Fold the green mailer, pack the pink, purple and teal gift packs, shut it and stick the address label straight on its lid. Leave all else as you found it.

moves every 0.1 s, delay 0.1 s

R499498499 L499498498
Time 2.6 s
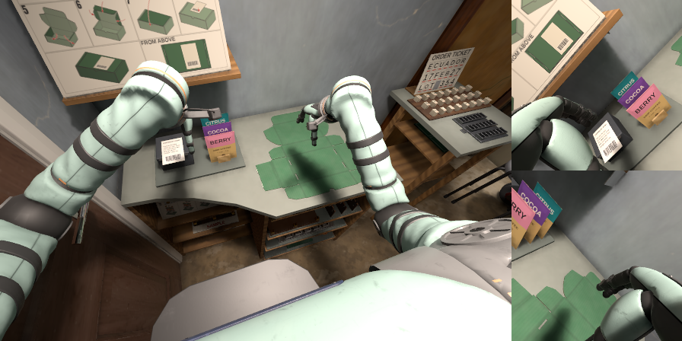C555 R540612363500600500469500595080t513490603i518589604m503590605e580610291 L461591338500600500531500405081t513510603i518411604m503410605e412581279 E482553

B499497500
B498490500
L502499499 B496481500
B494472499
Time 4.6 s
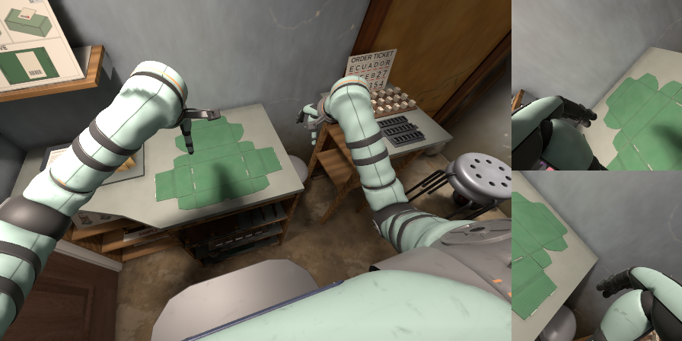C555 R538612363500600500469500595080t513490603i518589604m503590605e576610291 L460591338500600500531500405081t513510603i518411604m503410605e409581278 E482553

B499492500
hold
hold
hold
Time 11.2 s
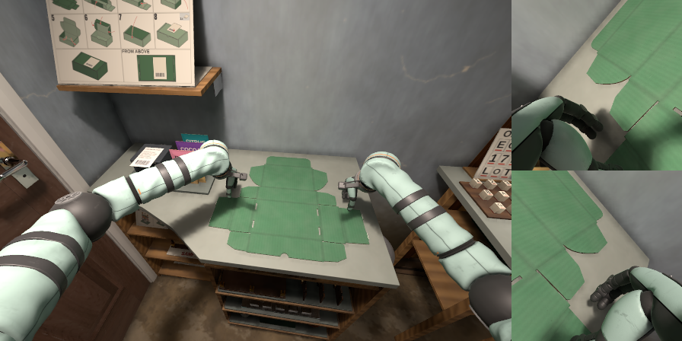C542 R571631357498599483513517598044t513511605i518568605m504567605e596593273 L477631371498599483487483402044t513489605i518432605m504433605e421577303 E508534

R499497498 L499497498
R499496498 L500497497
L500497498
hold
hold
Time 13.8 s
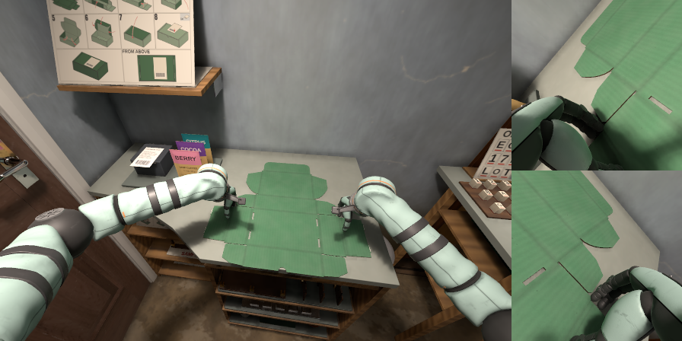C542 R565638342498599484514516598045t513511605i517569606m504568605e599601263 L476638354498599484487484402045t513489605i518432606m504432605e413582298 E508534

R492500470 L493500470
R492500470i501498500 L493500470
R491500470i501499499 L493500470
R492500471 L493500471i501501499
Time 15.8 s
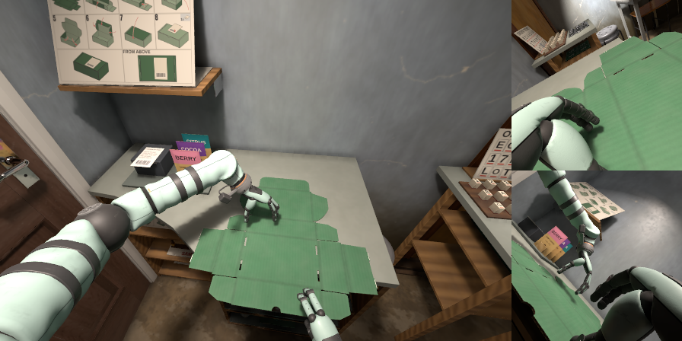C542 R522630282479571567479429567044t513511605i518567605m504568605e606614208 L503633344500597474400498495071t513503605i518419606m504419605e428584303 E508534

R479520500503489501500 L517512500500519495500
R492518502e498501511 L508513498501510498500
R497511502 L502511498501504500500
L499508499
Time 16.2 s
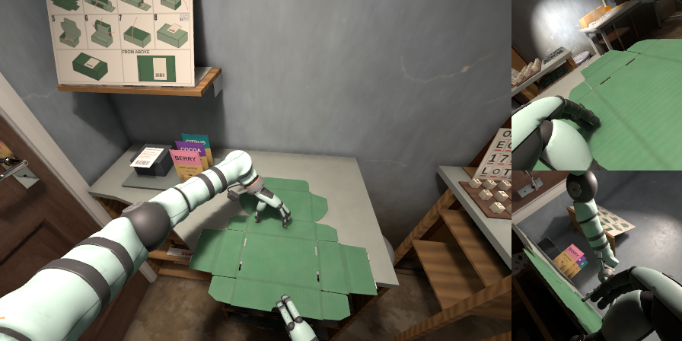C542 R514638282469568567472426561044t513511605i518567605m504568605e604617214 L510638344500597474402505520073t514504604i518419606m504419605e446584304 E508534

L497508499500500500500t498498500
Lt498497500
Lm500499501
Lt497496501
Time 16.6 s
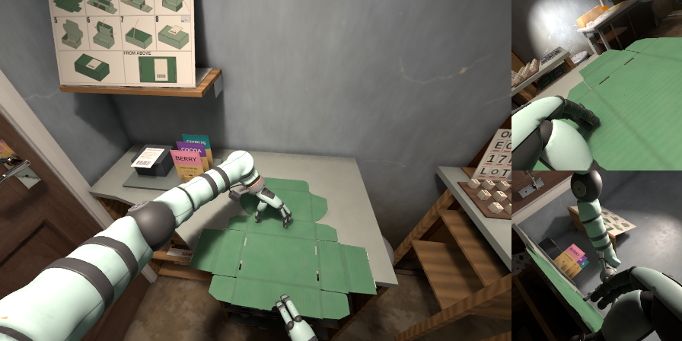C542 R514639283469568567471427562044t513511605i518567605m504568605e604617216 L510639345499597474402504521074t515505604i518419606m504419605e449584305 E508534

hold
Lt496496501m499499501
R499499501 Lt496495501
R499499502 Lt495495501
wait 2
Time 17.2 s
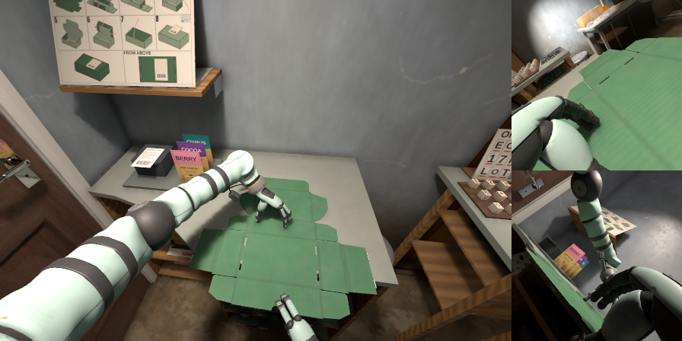C542 R514639284469568567471427562044t513511605i518567605m504568605e604617216 L510639345499597475402504521073t515504605i518419606m504419605e449584305 E508534

Lt494495500m499499501
Lt497495500i500501500m499501500
R500499502 Lt498491501i500504500m500503500
R501499506 Lt499487502i500507501m500504501
R502497511 Lt498489502i500505501m500503501
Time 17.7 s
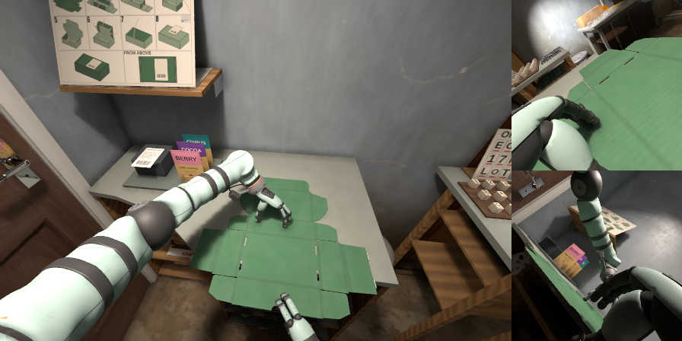C542 R514639284469568567471427562044t513511605i518567605m504568605e604617216 L510639345499597475402504521072t515504604i517422606m504418605e449584305 E508534

R502494516499500500500 Lt498492501i500501500
R502484517498503500500 Lt498493501i500498500m499502501
R502469515497506499500e496503512 Lt498491501i500499500m499503501
R503458514496508498500e492505515 Lt498492501
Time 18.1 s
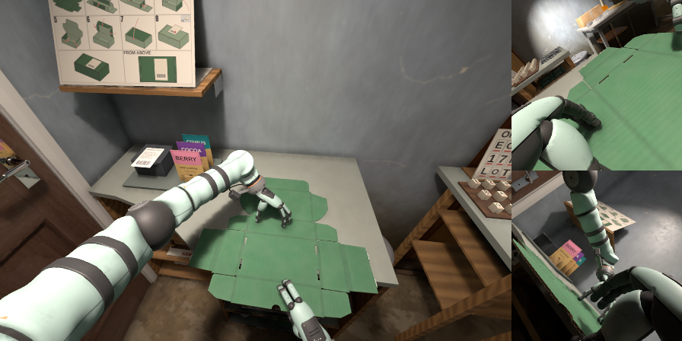C542 R516634291471570566473428564045t513510605i518567605m503568605e604617220 L510639345499597475402504521071t515504605i518423606m504418605e449584305 E508534

R502453516495509498500t499502500e484509517 Lm499503500
R502453519497512498500e472514518 Lt498491501
R503455524501515498500t498504500
R504458530500516498500 Lt498491501
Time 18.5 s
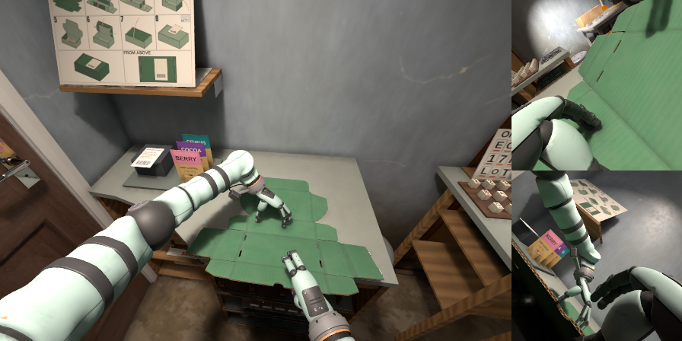C542 R517614298484574566482432571046t513509605i518567605m503568605e597621227 L510639345499597475402504521071t515504605i517424606m504419605e449584305 E508534

R505461535493514497500t499504500 Lt498492501i500499500
R506465539489510498500t499504500e448504541 Lt498493501m500502501
R507470542490505501500e471490551 Lt498494501i500498500
R508476544492504502500t499504499e491480555
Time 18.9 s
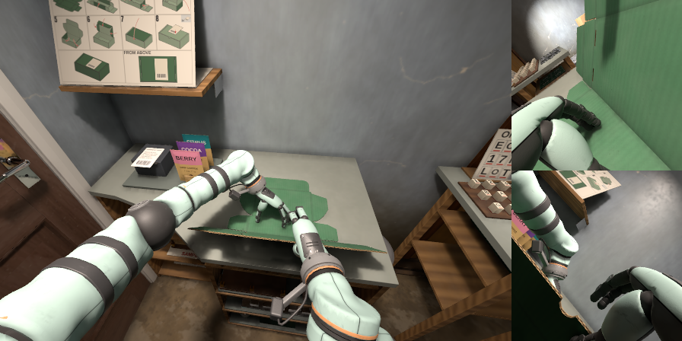C542 R520599314497581559494441581045t513510605i518567605m504568605e575626240 L510639345498597475402504521071t515504605i518423606m504418605e450584305 E508534

R509481545493507501500e498474552
R508485540495508500500 Lt498492501i500501500
R506491530497506500500 Lt498491501i500502500m499503501
R502497512 Li500502500
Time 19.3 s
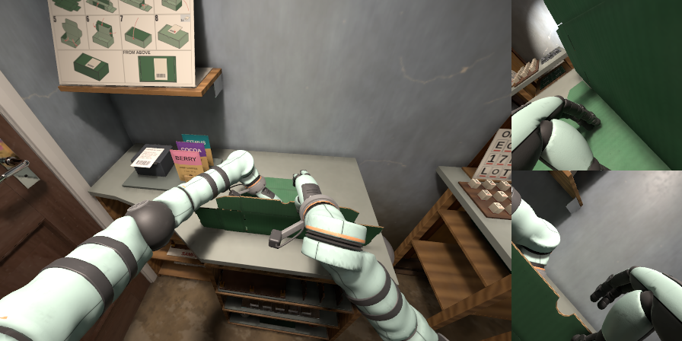C542 R524592332501586550502450586043t512512604i518567605m504568605e570617261 L510639345499597475402504521071t516504605i518422606m505418605e449584305 E508534

R499500492502499500500
R496506473504495500500
R493512458506492500500t500502501 Lt497493501i500499499m499503500
R491519452508492499500 Lt497494501
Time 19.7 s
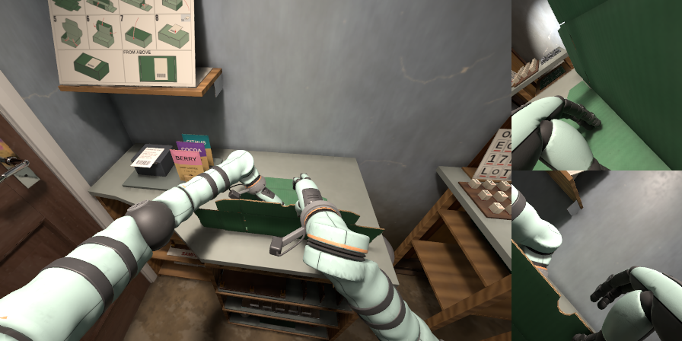C542 R523593326499584554499446584042t512513604i518567605m504568605e571618259 L510638345499597475402504521070t515504605i517424606m504418605e449584305 E508534

R490525451510496497500t500500501e529511462 Li500498500
R491532454511495499500e539503464 Lt498495501i500498500m499501501
R492537458509488502500t501500500e553492467 Lt498496501i500498500
R493540464505483503500t501499500e554483473 L495506499499500499500i500498500
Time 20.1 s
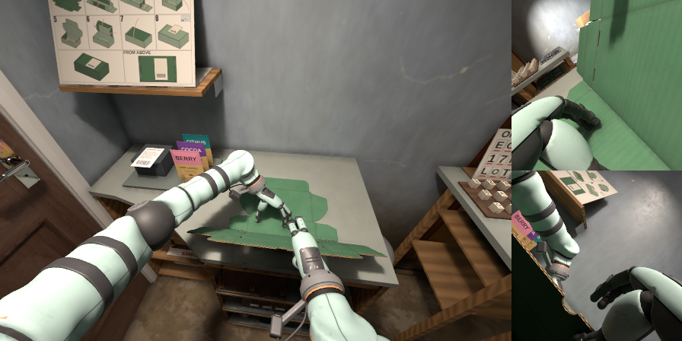C542 R519605306495575566491434574042t512513605i518567605m504568605e584622243 L510638345499597475402504521072t515504605i518422606m504418605e449584305 E508534

R495541471501483502500e544481480 L493502499500501499500t498498500i500497499m500499500
R496540478499486501500t500498500e531484486 L489497500501502499500t498501499i500496499m500499500
R496536483501490501500e520489489 L483489501502503498500t498503499m500498500
R496531481502492502500e514492487 L480481499503505498500t499500500i500501500m500501500
